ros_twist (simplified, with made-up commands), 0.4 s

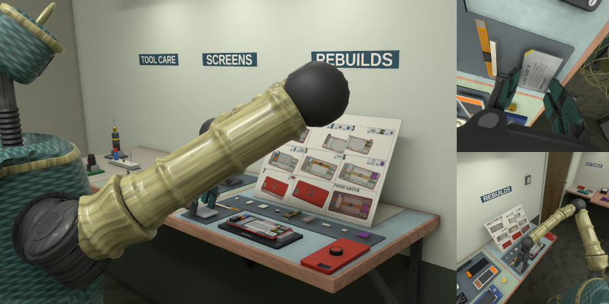R 543 41 36, -3 37 -93, -100 -7 0, 55. Camera -222 -1063 494, 61 76 -23, 77 -63 -4

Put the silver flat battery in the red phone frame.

twist: {linear: {x: 0.001, y: -0.001, z: 0.031}, angular: {x: 0.00, y: 0.00, z: 0.00}}
gripper: {position: 0.049}
